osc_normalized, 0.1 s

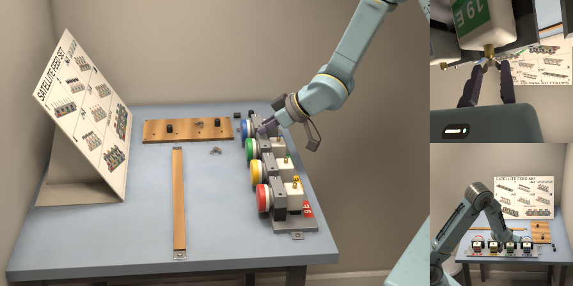R 583 -27 95, 72 24 -66, -30 95 1, 29. Base. Camera -3 929 692, 53 -69 -49, -80 -61 -1

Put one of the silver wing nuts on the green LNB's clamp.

[-0.003, 0.003, 0.000, 0.000, 0.000, 0.000, -0.10, 0.000, 0.000, 0.000]
